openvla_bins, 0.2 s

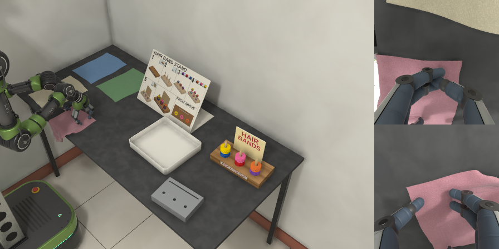R -546 -29 2081, -2 74 67, -75 43 -50, 42, tips 0 -30 145, 12 29 146, -12 29 147. L -652 -89 2145, -2 75 66, 65 -50 58, 0, tips 0 -3 137, 12 5 140, -12 1 139. Base. Camera 2214, 0 -73 -69

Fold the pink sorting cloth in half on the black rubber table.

129 128 129 128 128 128 91 128 126 128 128 128 128 128 128 128 128 128 128 128 128 128 60 128 130 128 128 127 128 128 125 129 128 128 128
